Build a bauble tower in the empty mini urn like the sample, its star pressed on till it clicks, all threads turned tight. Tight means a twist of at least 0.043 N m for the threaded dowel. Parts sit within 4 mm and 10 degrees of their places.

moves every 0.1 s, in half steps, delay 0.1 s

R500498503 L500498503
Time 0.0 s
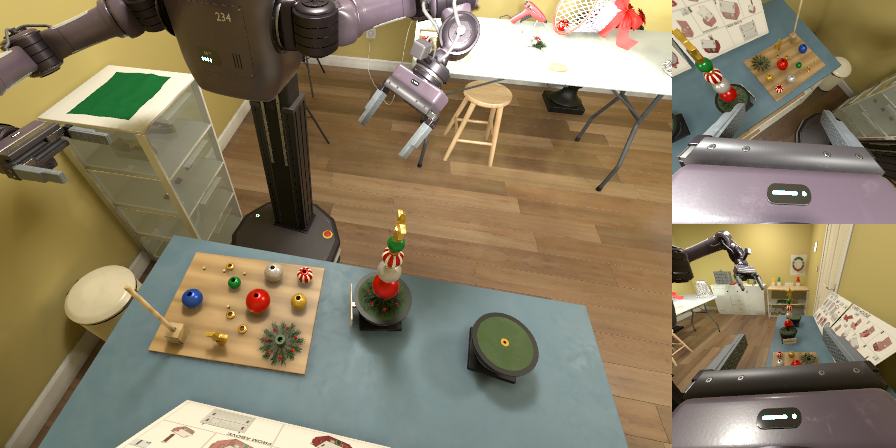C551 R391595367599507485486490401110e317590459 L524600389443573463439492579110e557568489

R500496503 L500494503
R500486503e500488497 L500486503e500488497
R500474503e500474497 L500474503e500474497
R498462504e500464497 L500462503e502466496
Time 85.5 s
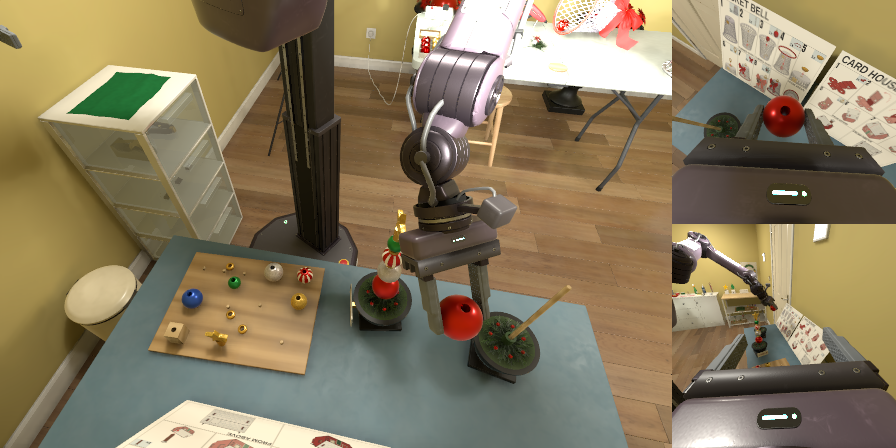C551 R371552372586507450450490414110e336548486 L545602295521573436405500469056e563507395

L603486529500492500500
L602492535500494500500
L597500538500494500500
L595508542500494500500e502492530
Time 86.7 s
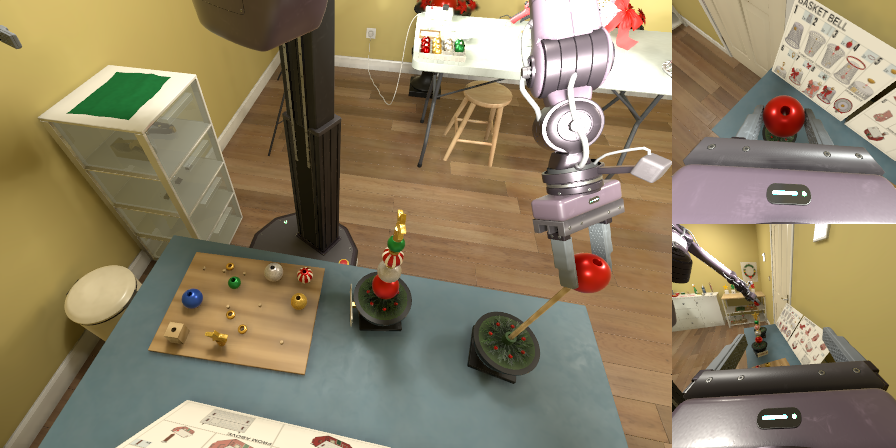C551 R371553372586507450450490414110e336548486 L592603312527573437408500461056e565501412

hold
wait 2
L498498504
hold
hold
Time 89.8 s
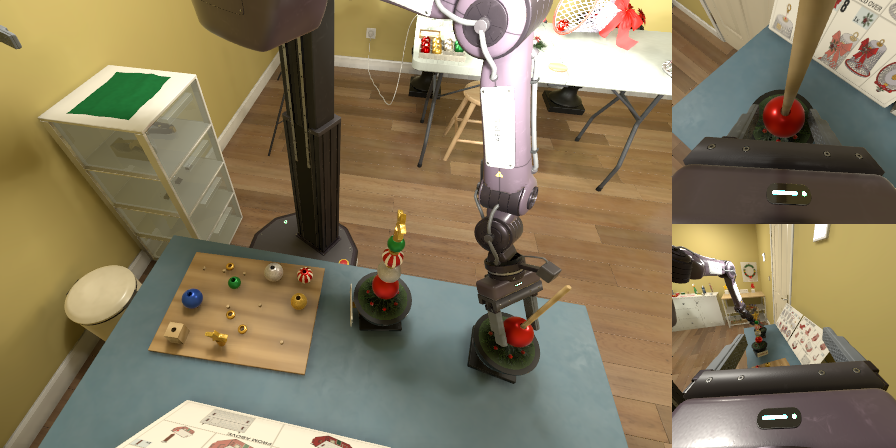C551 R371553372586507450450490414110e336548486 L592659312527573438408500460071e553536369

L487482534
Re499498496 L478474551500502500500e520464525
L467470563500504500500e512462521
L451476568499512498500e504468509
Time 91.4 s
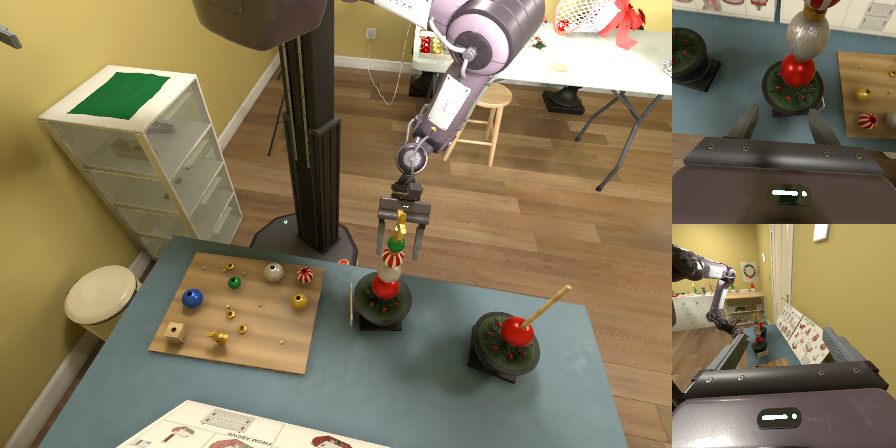C551 R371552372586507450450490414110e336548486 L534657357486573433402500520070e552542369

L390510495500534500500
L391510485500530500500
L395514478500526500500
L400516471501518502500
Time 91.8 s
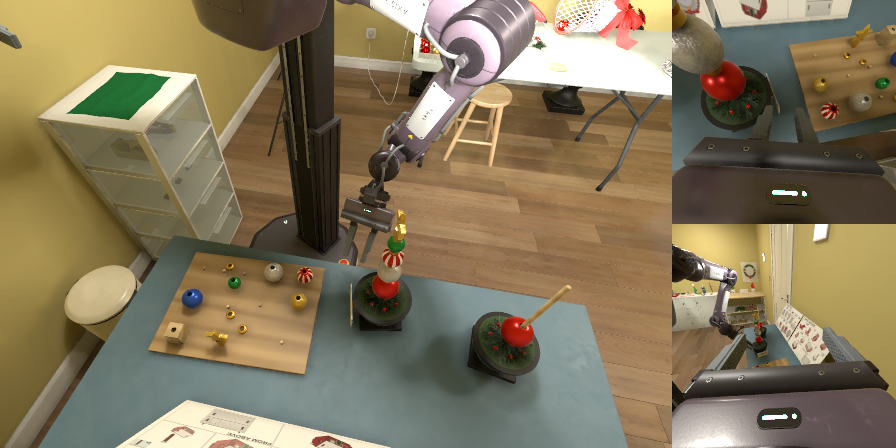C551 R371552372586507450450490414110e336548486 L510660356470573439410501544032e550544368

L404518466501512502500
L406522462500508500500
L408522458500504500500
L410522454500502500500
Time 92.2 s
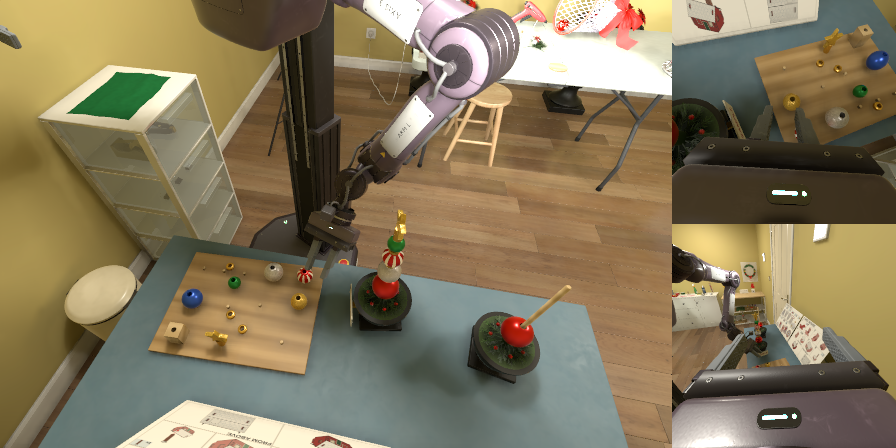C551 R371552372586507450450490414110e336548486 L488664348463573442416500554032e546549365

L412524453
L412524453
L413524455
L417522457
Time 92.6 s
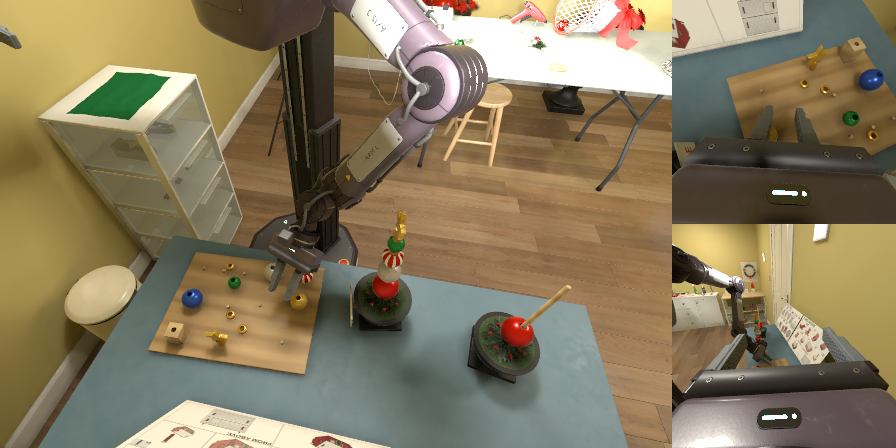C551 R371552372586507450450490414110e336548486 L468670337463573443416500555032e538558361

L425520461
L442514471
L463508483
L484502492
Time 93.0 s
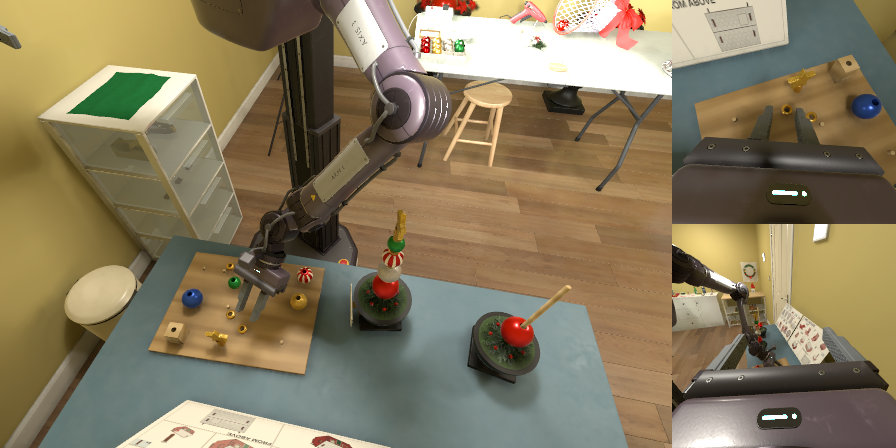C551 R371553372586507450450490414110e336548486 L451675328463573443416500554032e528565359

L497500500
hold
hold
hold
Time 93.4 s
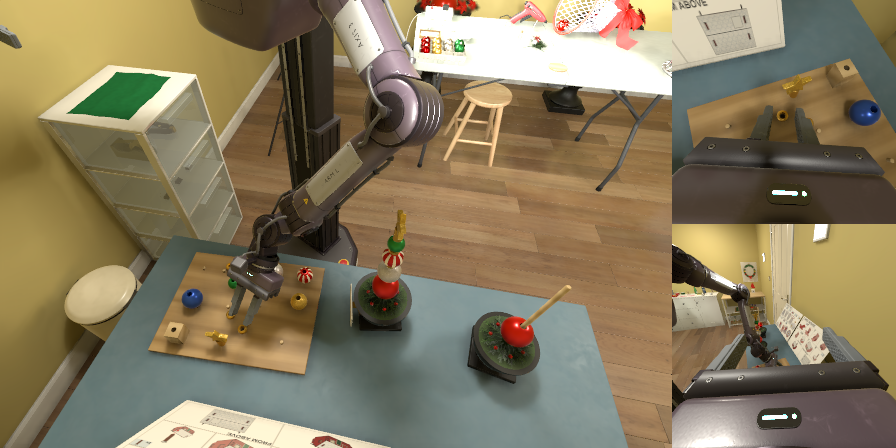C551 R371552373586507450450490414110e336548486 L449675327463573443416500554032e527566359

hold
hold
hold
L503498500
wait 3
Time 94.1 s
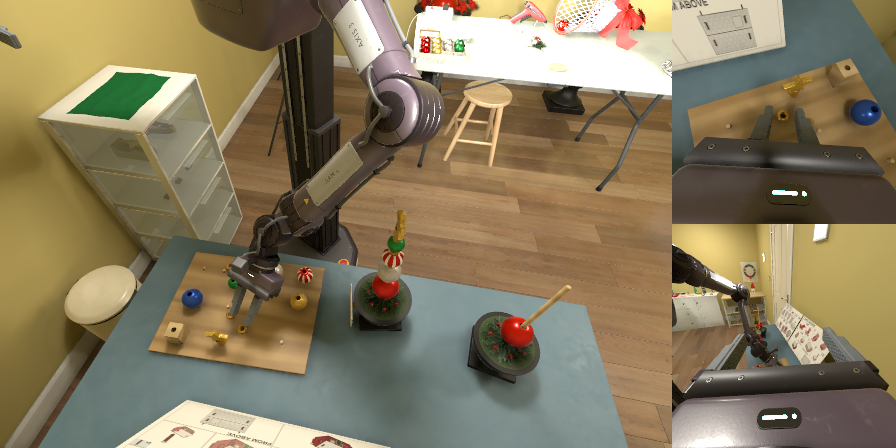C551 R371552373586507450450490414110e336548486 L449675327463573443416500554032e527566359

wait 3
L496512498
L493528493
L491538491
L493538490
L496530495
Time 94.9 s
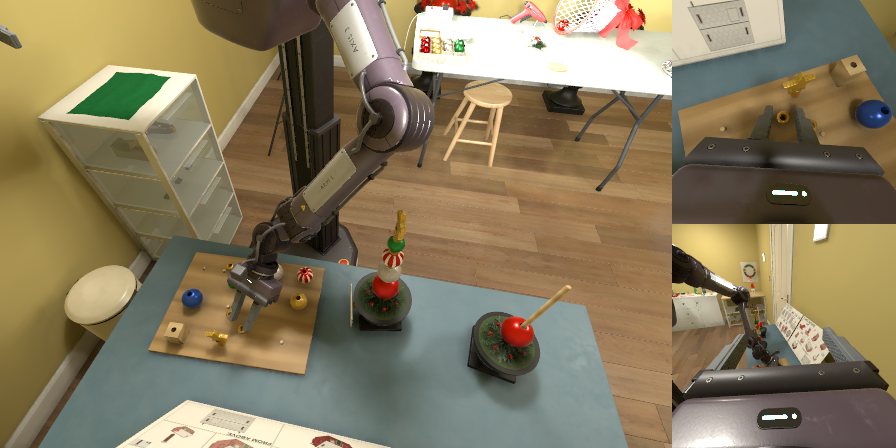C551 R371552373586507450450490414110e336548486 L448681325463573443416500554032e523570359

L497520500
hold
L501500502
L503498500500500500486
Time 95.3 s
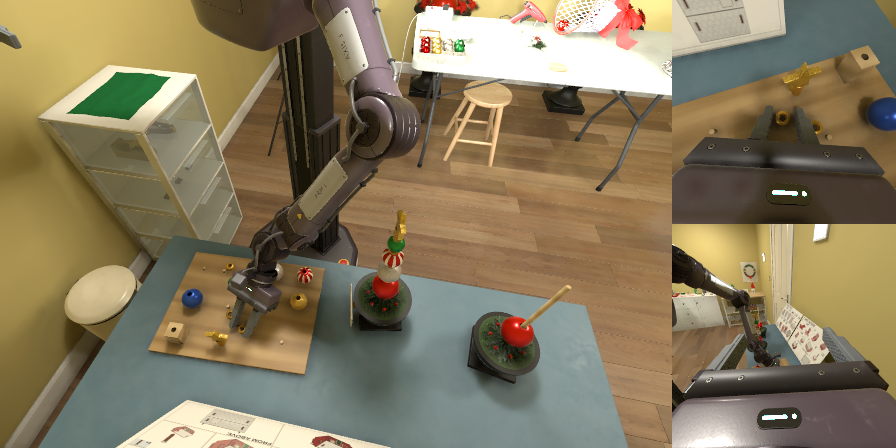C551 R371552373586507450450490414110e336548486 L447686324463573443416500554032e520573360

hold
hold
hold
hold
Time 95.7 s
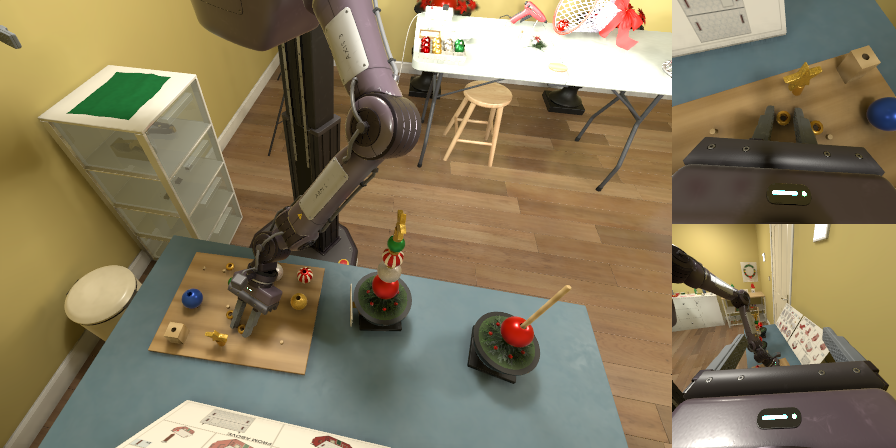C551 R371553373586507450450490414110e336548486 L447686324463573443416500554021e520573360

hold
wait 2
L501482502
L501462502
L508438497500496500500
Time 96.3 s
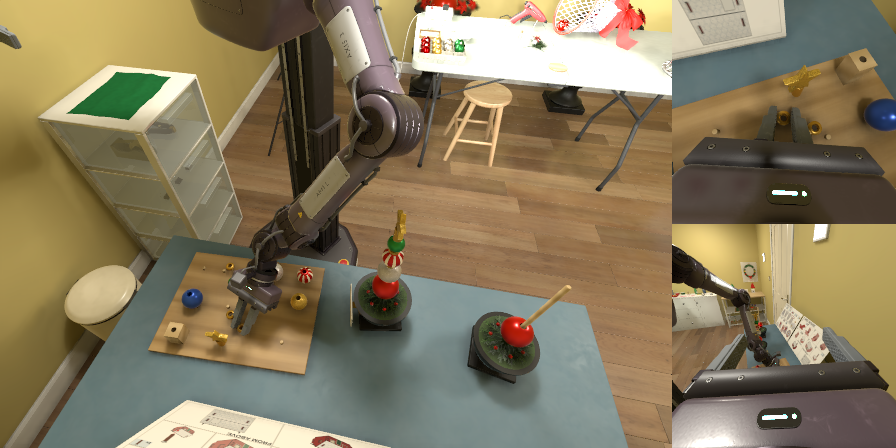C551 R371552373586507450450490414110e336548486 L447683324463573443416500554020e521572360

L517422490500492500500
L538422477500484500500
L556426464500474500500
L570426457500470500500
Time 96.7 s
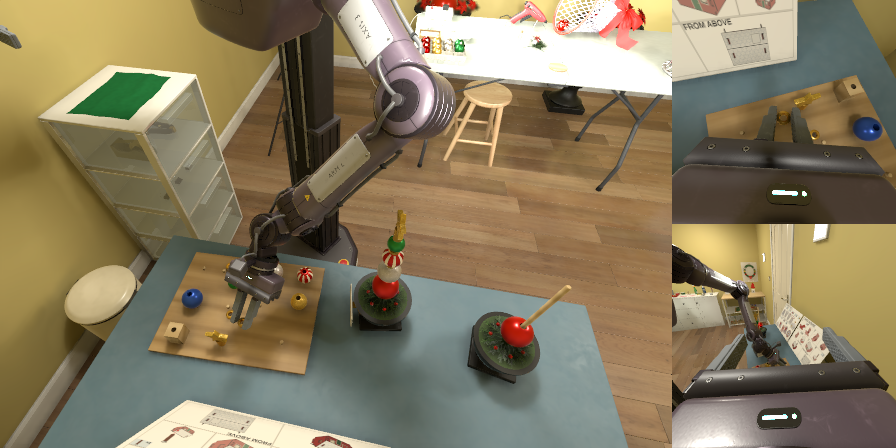C551 R371552373586507450450490414110e336548486 L453668320469573440411500546020e530562358

L573426454500468500500
L575426453500466500500
L575426453500466500500
L574426456500468500500
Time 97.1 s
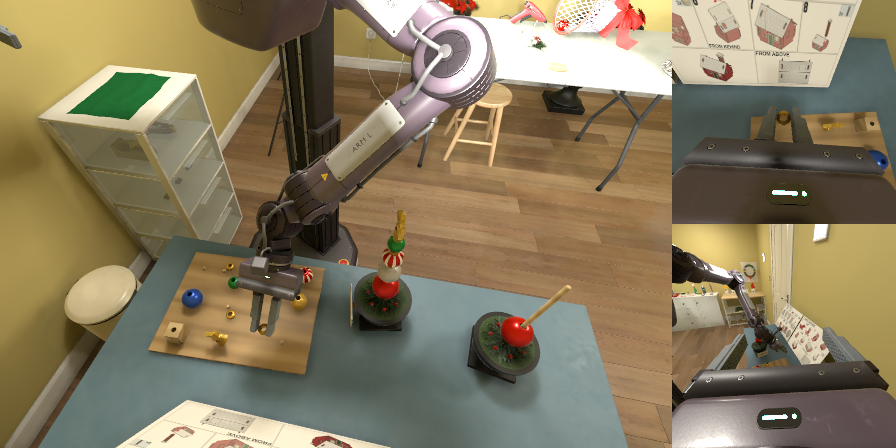C551 R371552372586507450450490414110e336548486 L470651309484573434403500523020e540549360

L575426458499468498500
L581428461499470498500
L583430467500472500500
L586432472500476500500
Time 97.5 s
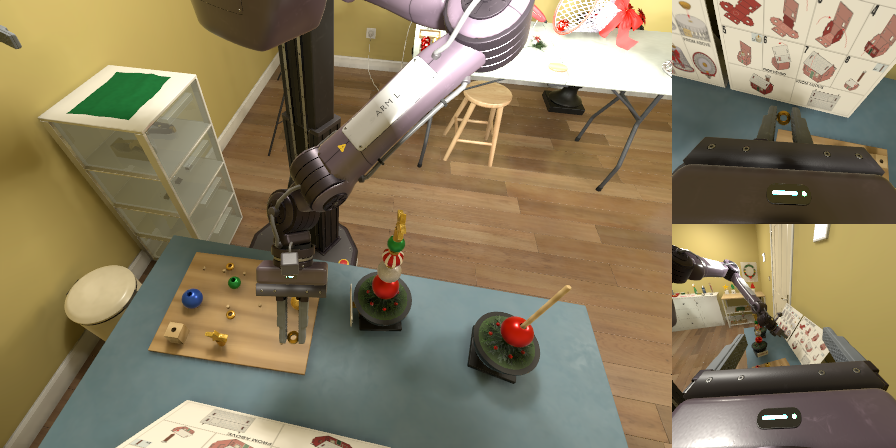C551 R371553372586507450450490414110e336548486 L487635300500573432400500500020e548537364

L590436477500478500500
L593438482500480500500
L594438486500484500500e530456545
L596440490500486500500
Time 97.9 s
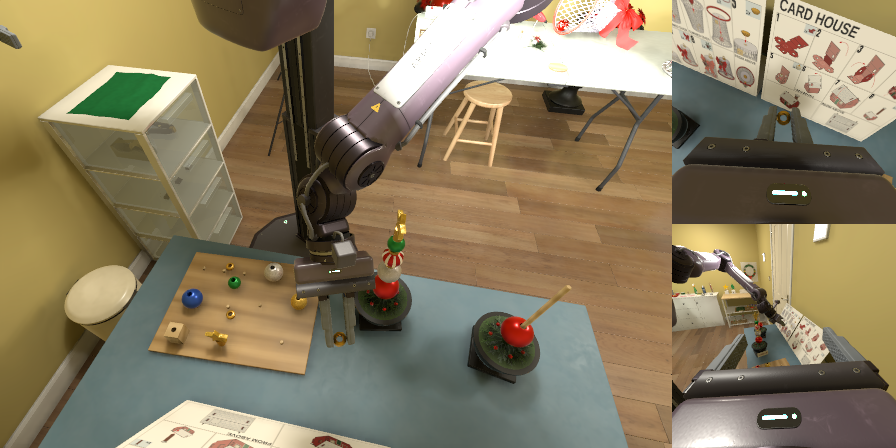C551 R371552372586507450450490414110e336548486 L507622295511573433401500484020e555525371

L597444494500488500500
L598448498500492500500
L598450503499492498500
L602454508499492498500
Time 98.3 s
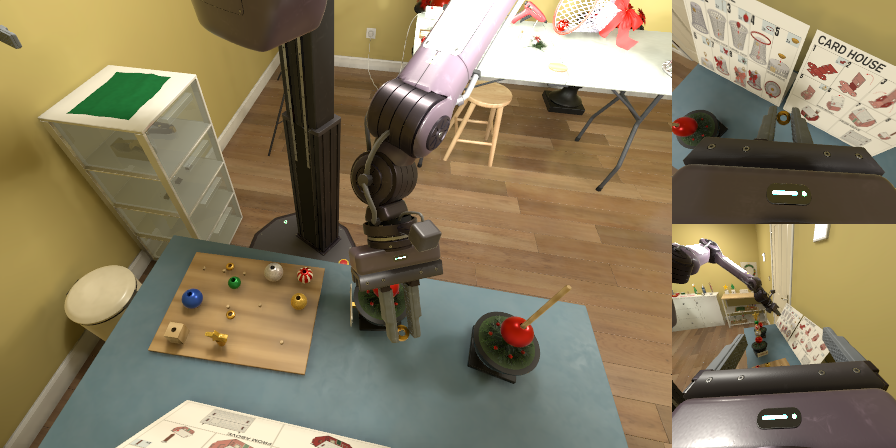C551 R371552372586507450450490414110e336548486 L528610293516573434403500476020e560514383

L603460509500494500500
L605468515500496500500e508468551
L607476521500496500500e505472548
L607484529500496500500e503476542
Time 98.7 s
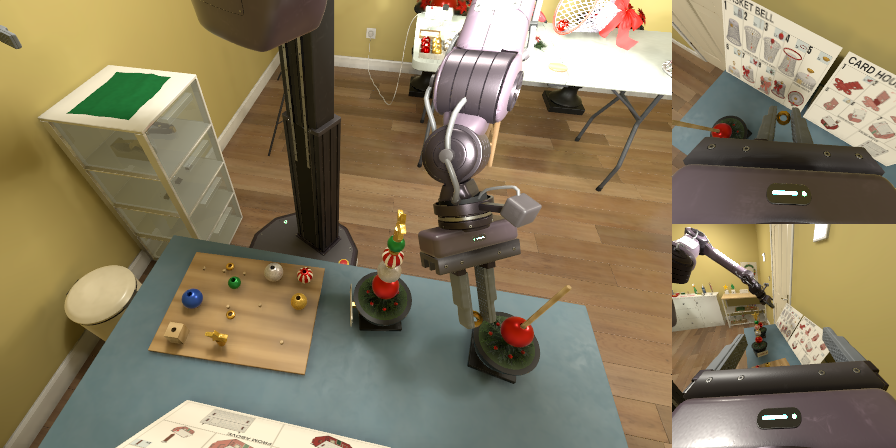C551 R371553372586507450450490414110e336548486 L551602295519573435404500472020e563505395

L606492534500496500500e501480536
L603502539500496500500e500486530
L601510543e500492524
L594518545e504500519
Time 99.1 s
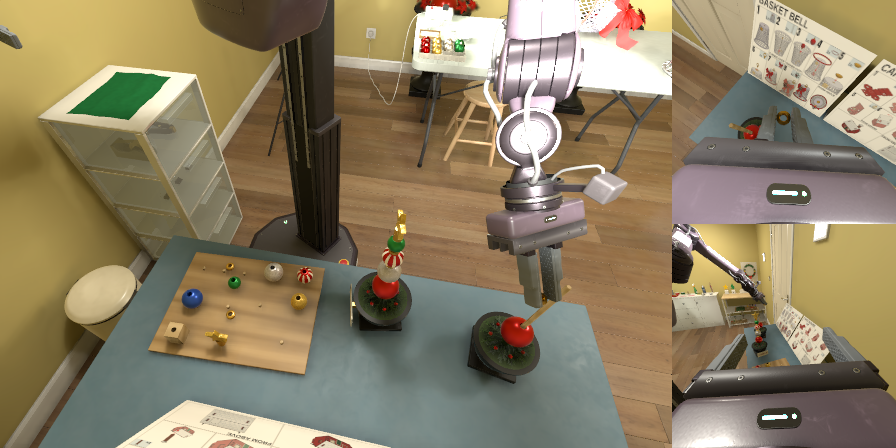C551 R371553373586507450450490414110e336548486 L575602303521574436405500469020e563500404

L583520543
L563518536
L539512526
L518506514
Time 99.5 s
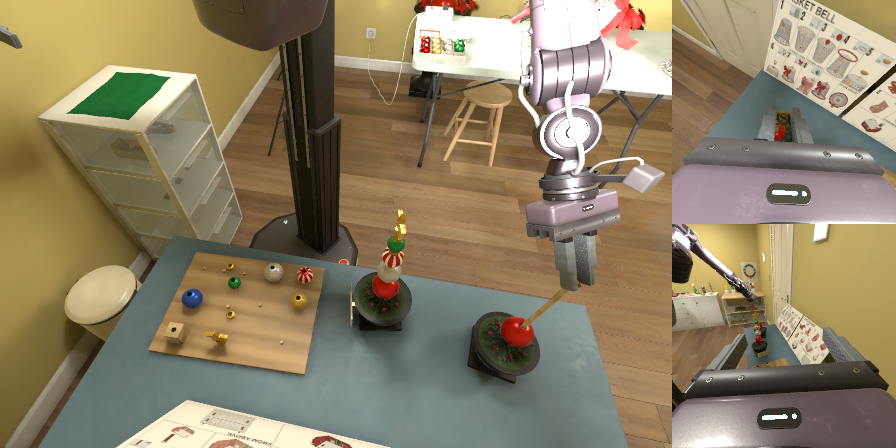C551 R371552373586507450450490414110e336548486 L591606311521574436405500469020e564500408

L505500506
hold
hold
hold
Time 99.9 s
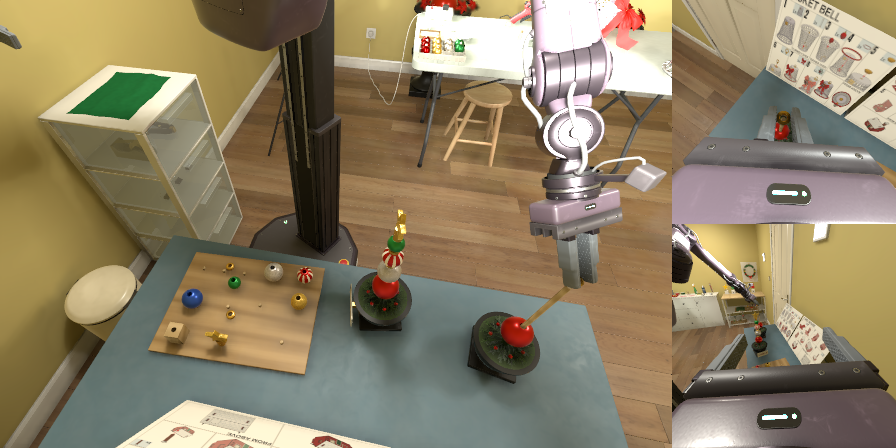C551 R371552372586507450450490414110e336548486 L592606312521573436405500469020e564501408

hold
hold
hold
L499498506
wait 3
L498508501
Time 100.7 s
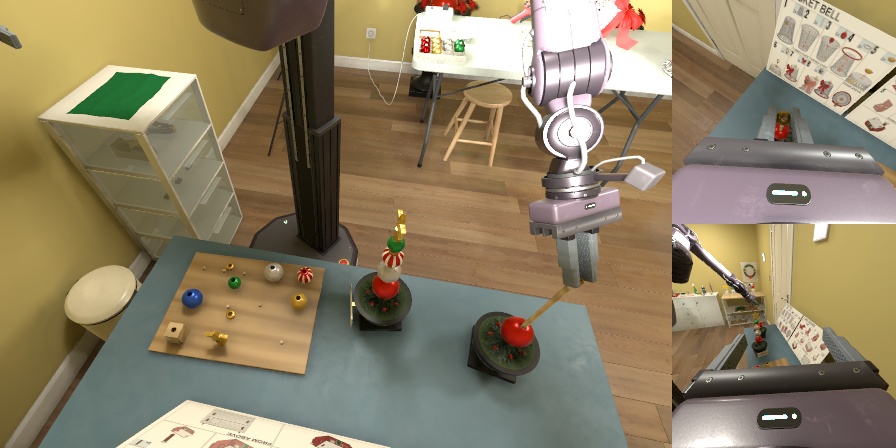C551 R371552372586507450450490414110e336548486 L592606312521573436405500469020e564501408

L497518500
L498522501
L500526503
L500544503
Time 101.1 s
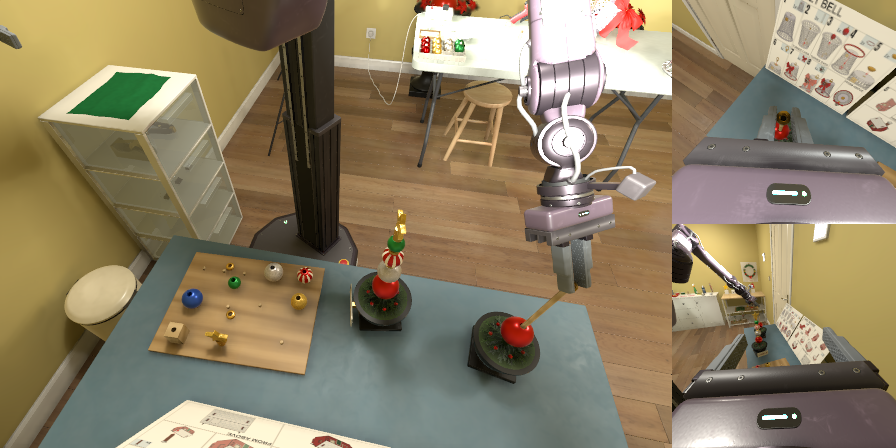C551 R371552372586507450450490414110e336548486 L592611312521573436405500469020e564502406

L500562503
L500578503
L500586503e504560455
L500590503
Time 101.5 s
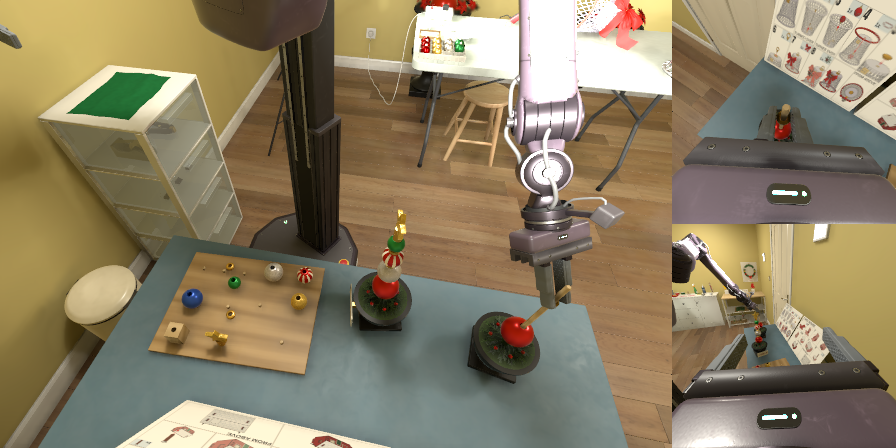C551 R371552372586507450450490414110e336548486 L592626312521574436405500469020e565510399

L500586503
L499572506
L498554504e475534439
L500536503e477526448
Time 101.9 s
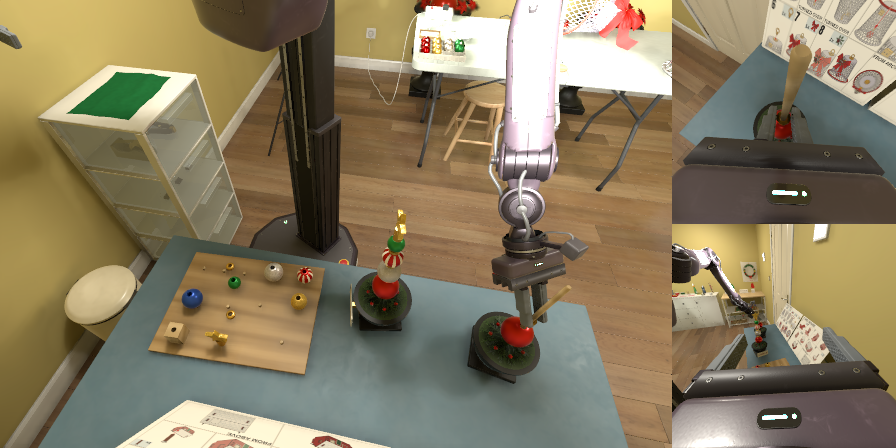C551 R371552372586507450450490414110e336548486 L592644311521573435405500469020e564523387

L501522504500500500512e483518466
L500508503
hold
hold
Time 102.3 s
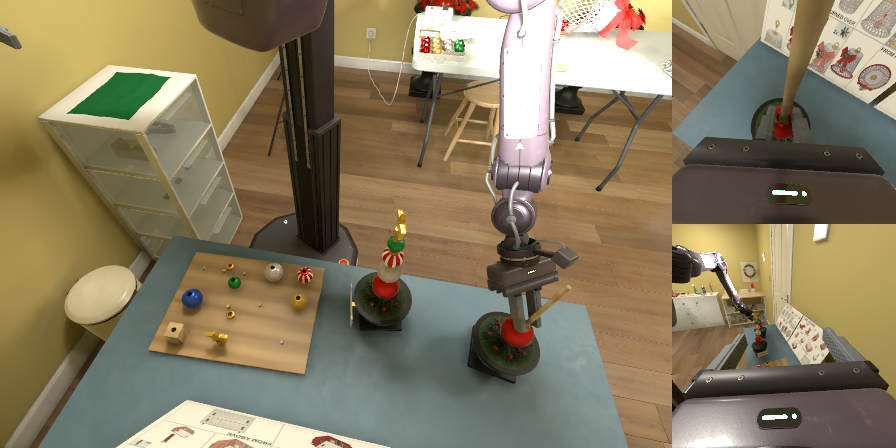C551 R371553372586507450450490414110e336548486 L592648311521573435405500469030e560527379

hold
L500498503
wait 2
L496490518
L490482534e504474512
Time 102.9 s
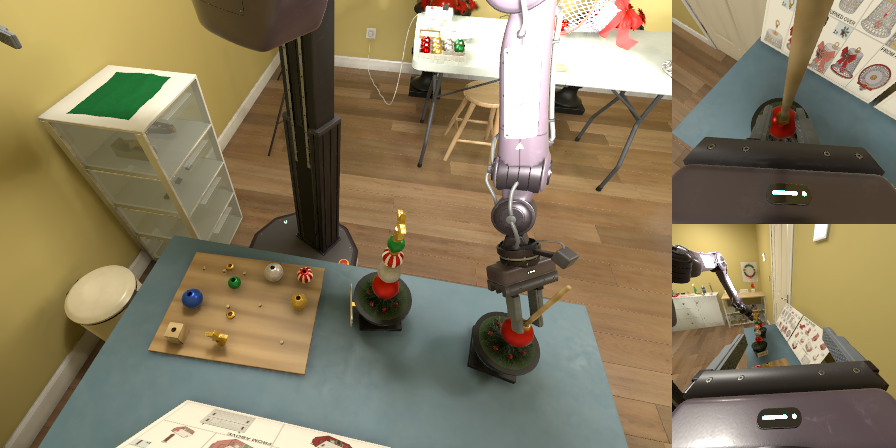C551 R371553372586507450450490414110e336548486 L592648312521573436405500469032e560527379

L480474554e501464509
L467472566499506498500e499458508
L449484566499514498500e491474491
L433502564498522501500e483492473
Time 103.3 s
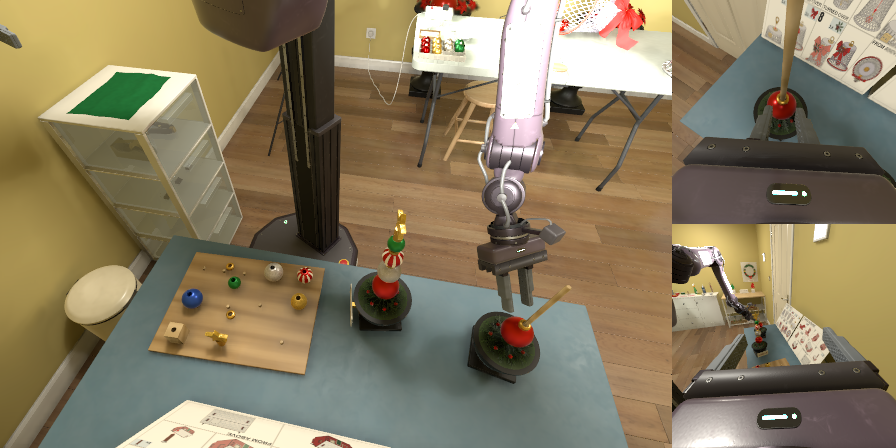C551 R371552373586507450450490414110e336548486 L587644322521573435404501470032e561519382

L420514563498530501500e478514459
L414520565500534500500e478526459
L411522567500534500500e485540469
L409520566498534501500e489544478
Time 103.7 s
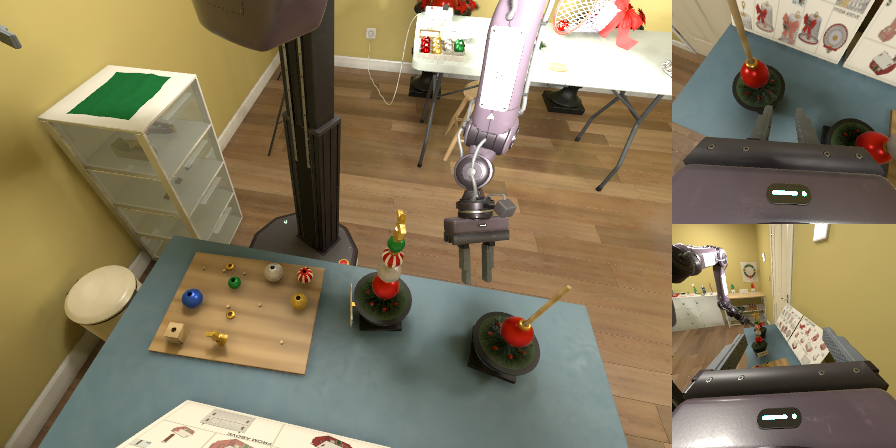C551 R371553372586507450450490414110e336548486 L571646336507573432400501491032e557521375

L407518563498534501500e490546483
L405520559500536500529
L400522550500536500500
L396522544500536500500
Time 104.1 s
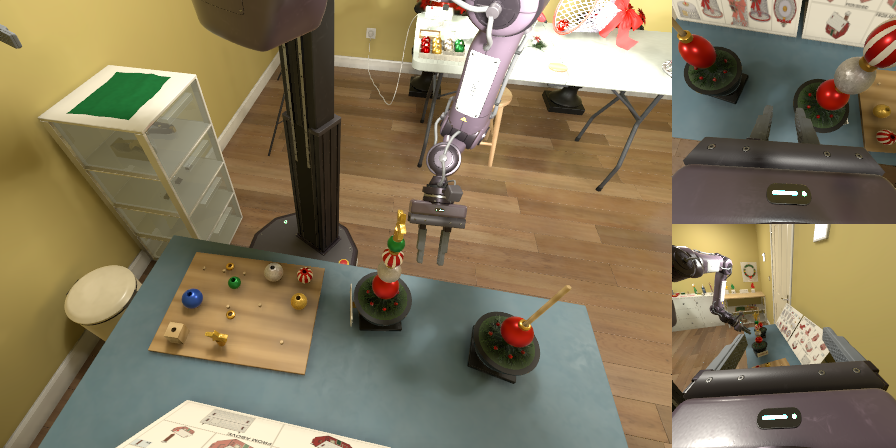C551 R371552373586507450450490414110e336548486 L550650349489573433401501517032e555530371

L394522538500536500500
L392522531498538501500
L392522524498538501500
L390522518501536502500
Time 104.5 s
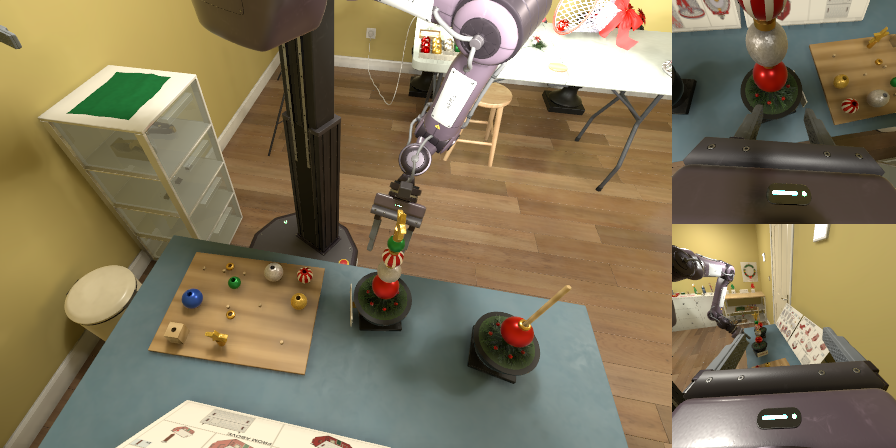C551 R371553372586507450450490414110e336548486 L527656357471573438410501543061e553539370

L391522513500536500500
L390522508500536500500
L391522507500534500500
L393524509500532500500
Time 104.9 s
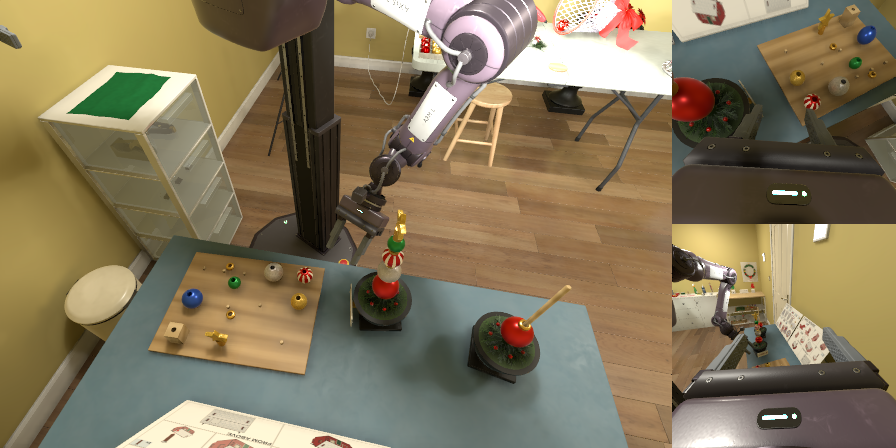C551 R371552372586507450450490414110e336548486 L502661359455573448425501566061e551544368

L394528510502526499500
L397530508502520499500
L404532508501516502500
L415532509501512502500
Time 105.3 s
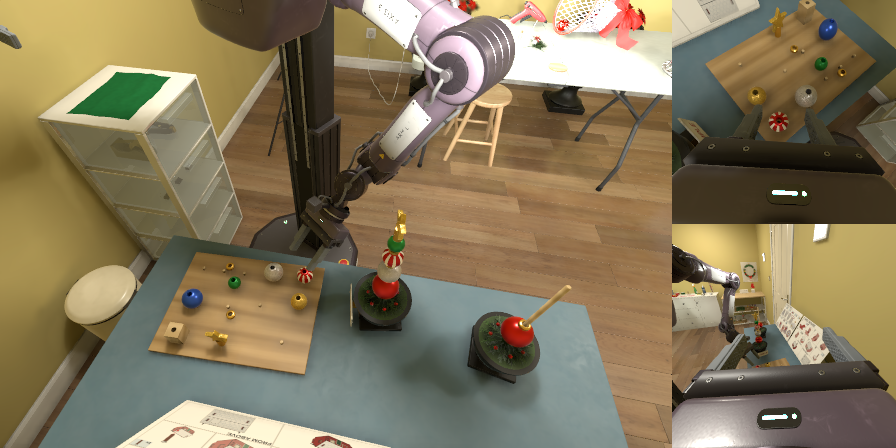C551 R371552372586507450450490414110e336548486 L479667361446573459440501580061e546552366

L436524507500506500500e465538489
L459514505e473524490
L481506504
L497502502
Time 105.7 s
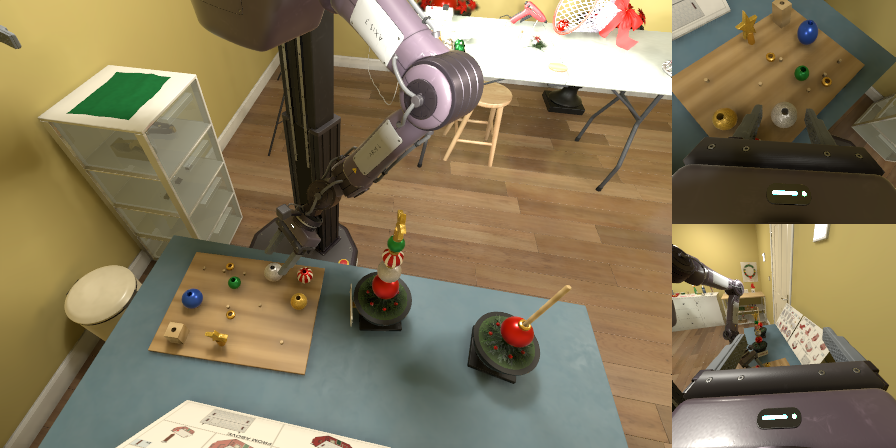C551 R371553372586507450450490414110e336548486 L464673362443573462445500583061e539560364

hold
hold
hold
hold
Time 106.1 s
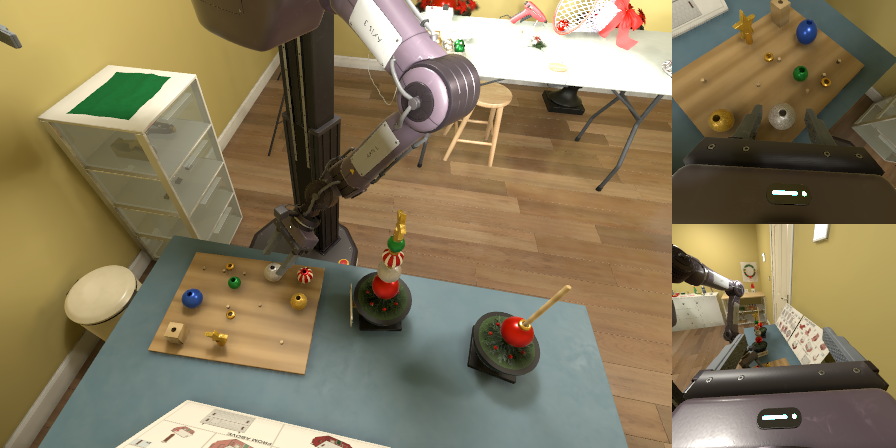C551 R371552373586507450450490414110e336548486 L463674362443573462444500583061e538561363

hold
L500500500
hold
L501498502
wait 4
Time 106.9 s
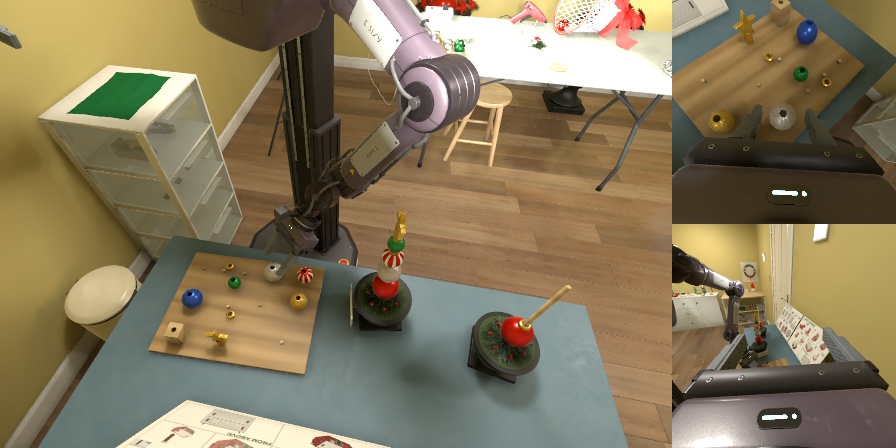C551 R371552373586507450450490414110e336548486 L463674362443573462444500583061e538561363

hold
L497514500
L495530496
L492536496
L492538496
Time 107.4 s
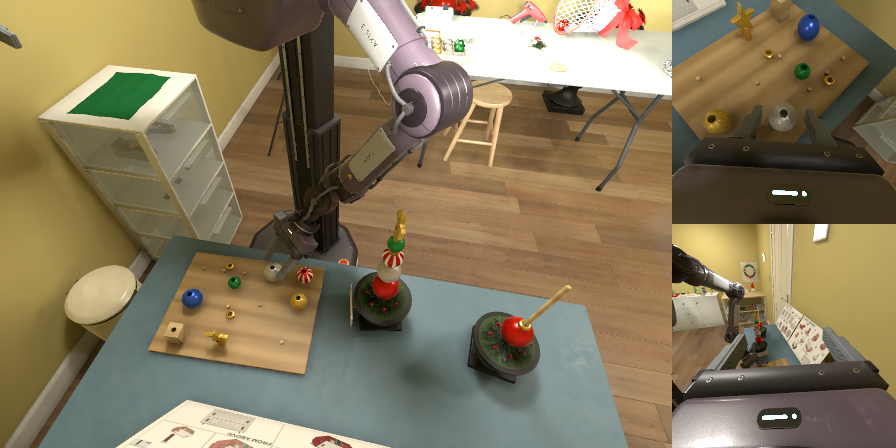C551 R371552373586507450450490414110e336548486 L462678361443573462445500583061e537563364

L496532498
L500520500
L500508500
hold
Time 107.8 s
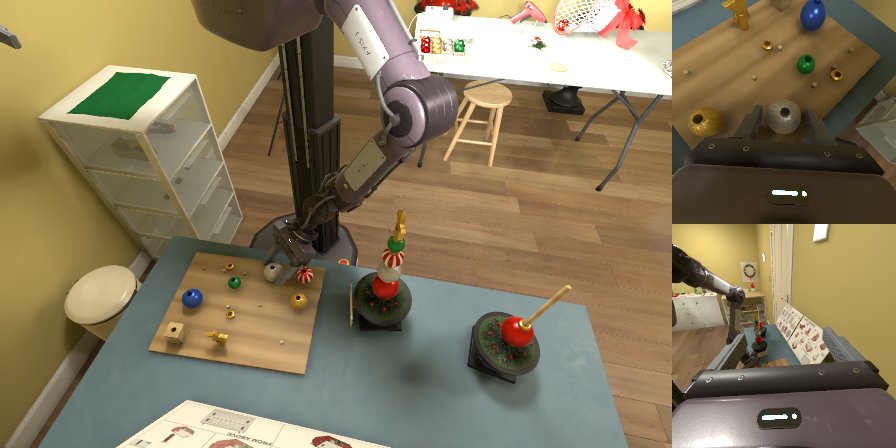C551 R371552373586507450450490414110e336548486 L461684360443573462444500583061e533568365

hold
L500498503500502500484
hold
L501500502
hold
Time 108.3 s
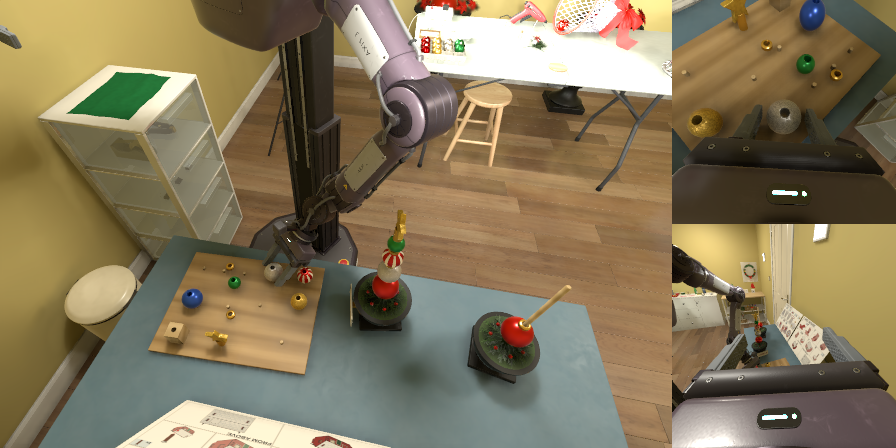C551 R371553373586507450450490414110e336548486 L461684360443573463445500584061e533569364

hold
hold
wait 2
L501482502
L502462503
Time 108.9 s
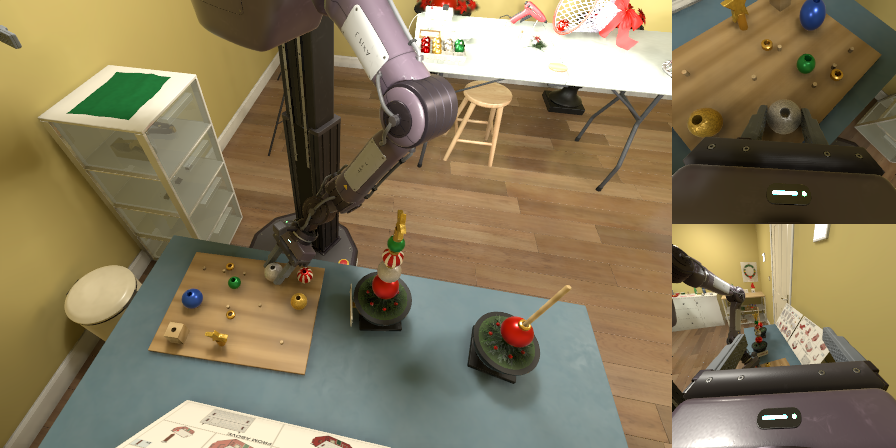C551 R371552373586507450450490414110e336548486 L461684360443573463445500584047e533569365

L513442501500498500500
L527432503500496500500
L557438503498494501500
L582452505498490501500
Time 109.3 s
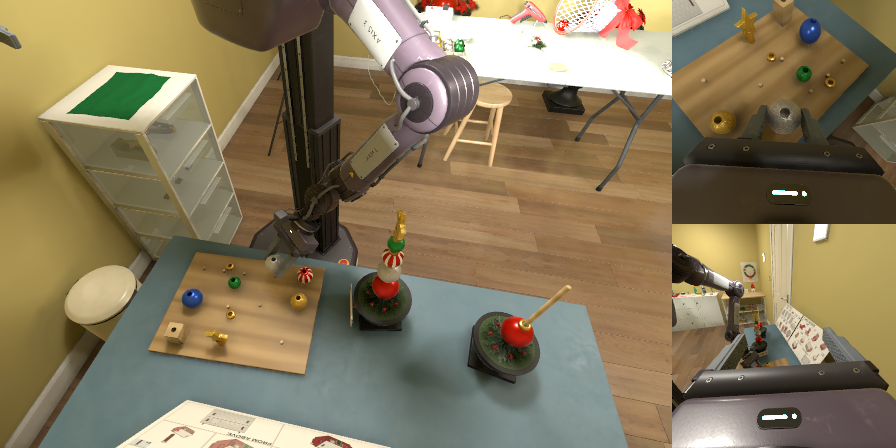C551 R371552372586507450450490414110e336548486 L464673360444573462444500583047e539560364

L600462504500488500500
L604464504500488500500
L605464505500488500500
L604464506500488500500
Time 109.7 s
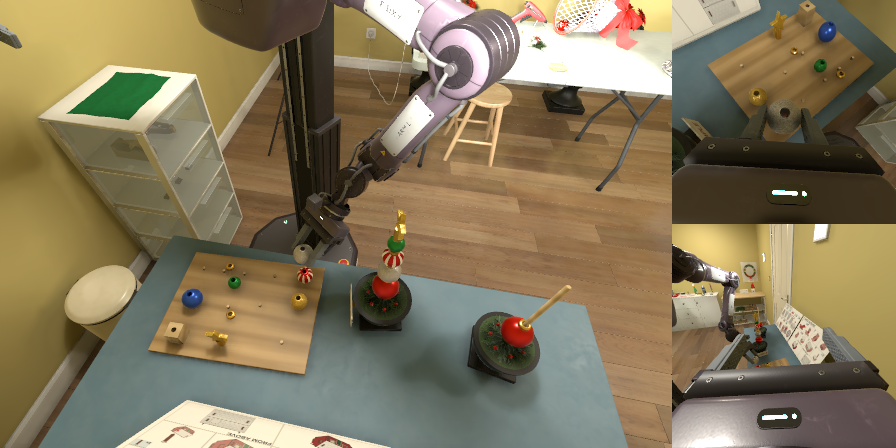C551 R371552373586507450450490414110e336548486 L484663361447573457437500578047e548547367

L603462502498488501500
L603462502498488501500
L604460496500486500500
L602456490500482500500
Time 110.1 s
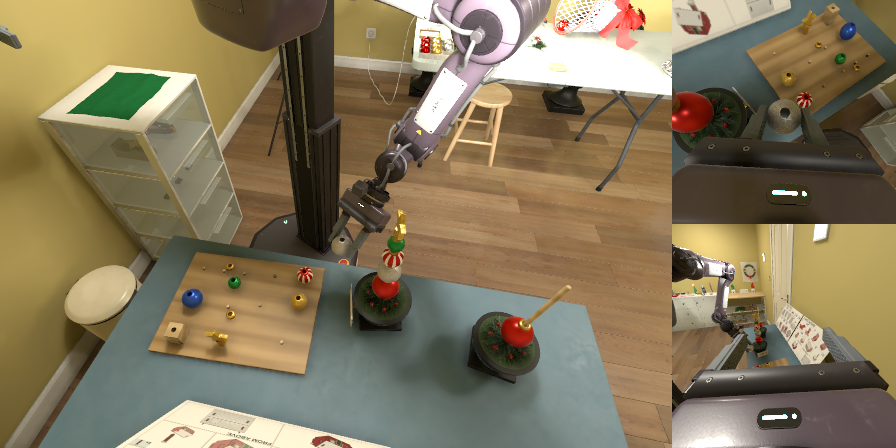C551 R371552373586507450450490414110e336548486 L507655361451573452430500572047e553536369

L597452484498480501500
L596450480500478500500
L593448472500476500500e507442517
L590446464499474498500e508440524
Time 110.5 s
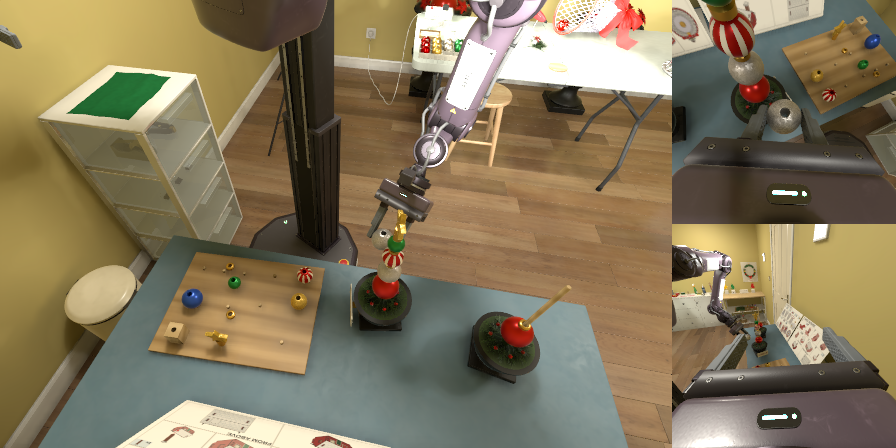C551 R371552372586507450450490414110e336548486 L529645358459573446421500561047e555525371

L584442459497470500500e502440520
L579438452500468500500e498432524
L575436443500466500500
L569436438500464500500
